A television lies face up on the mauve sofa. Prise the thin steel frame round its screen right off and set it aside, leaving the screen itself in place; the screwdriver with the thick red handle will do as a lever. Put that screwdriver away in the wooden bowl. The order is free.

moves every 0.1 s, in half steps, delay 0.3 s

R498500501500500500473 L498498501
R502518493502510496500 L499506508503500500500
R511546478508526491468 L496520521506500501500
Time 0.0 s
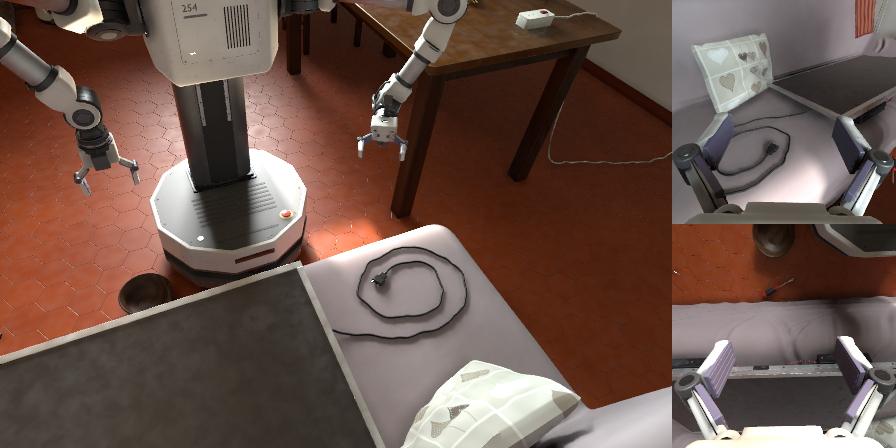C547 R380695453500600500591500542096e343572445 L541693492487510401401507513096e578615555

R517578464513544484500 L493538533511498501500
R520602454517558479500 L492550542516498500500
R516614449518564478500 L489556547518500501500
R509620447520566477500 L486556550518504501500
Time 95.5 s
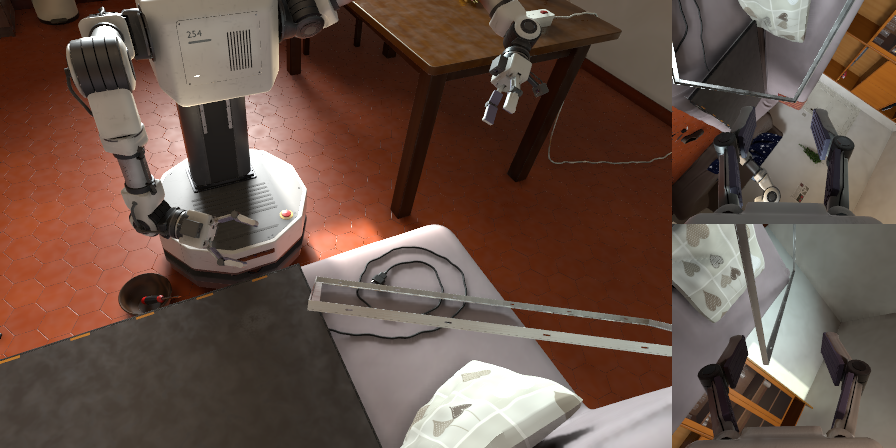C547 R465685405596502472523436574075e404607436 L599642472468542415529419449057e569594576

done
